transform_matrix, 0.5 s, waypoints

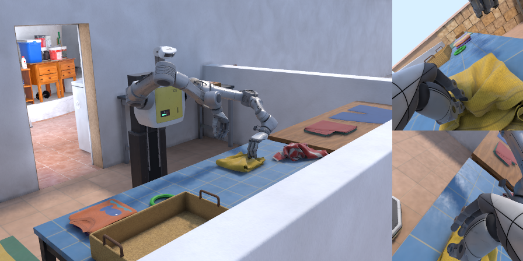R 468 57 162, 0 -26 -97, 1 97 -26, 22, tips 16 32 134, 25 70 135, 6 70 135, -11 70 132. L 632 165 47, 4 -34 -94, -10 94 -34, 0, tips 19 -51 131, 29 -61 137, 6 -48 131, -11 -56 131. Base. Camera 1877 -1523 810, -68 68 -28, 71 70 -3
right matrix: -1.000 0.008 0.002 0.468 0.007 0.965 -0.261 0.057 -0.003 -0.261 -0.965 0.162; gripper: 0.022; thumb: 0.016 0.032 0.134; index: 0.025 0.070 0.135; middle: 0.006 0.070 0.135; ring: -0.011 0.070 0.132
left matrix: -0.994 -0.098 0.038 0.632 -0.105 0.936 -0.336 0.165 -0.003 -0.338 -0.941 0.047; gripper: 0.000; thumb: 0.019 -0.051 0.131; index: 0.029 -0.061 0.137; middle: 0.006 -0.048 0.131; ring: -0.011 -0.056 0.131
base: 0.000 0.000 0.000

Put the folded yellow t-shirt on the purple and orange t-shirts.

right matrix: -1.000 0.008 0.002 0.468 0.007 0.965 -0.261 0.057 -0.004 -0.261 -0.965 0.162; thumb: 0.015 0.032 0.134; index: 0.025 0.069 0.135
left matrix: -0.995 -0.098 0.038 0.632 -0.105 0.936 -0.336 0.165 -0.002 -0.338 -0.941 0.047; gripper: 0.021; thumb: 0.015 -0.031 0.135; index: 0.024 -0.069 0.135; middle: 0.007 -0.068 0.136; ring: -0.011 -0.068 0.131
